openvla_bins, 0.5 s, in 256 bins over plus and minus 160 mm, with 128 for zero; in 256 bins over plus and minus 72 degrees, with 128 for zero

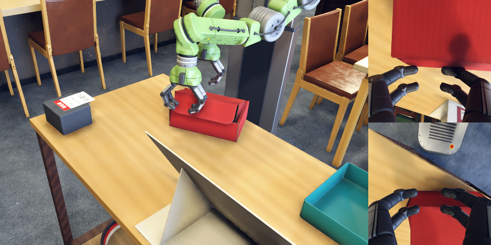R 74 -149 1268, -7 88 47, 95 20 -24, 41, tips 19 -29 131, 18 28 131, -18 28 131, -18 -28 131. L -3 -40 1082, -7 89 45, 95 19 -23, 41, tips 18 28 130, 18 -29 131, -18 -28 130, -18 29 131. Base. Camera 672, 4 -83 -56

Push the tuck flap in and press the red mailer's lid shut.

138 165 137 129 131 130 83 128 128 128 128 128 128 128 128 128 128 128 128 128 128 128 128 128 128 84 128 129 129 128 128 128 128 128 128 128 128 128 128 128 128
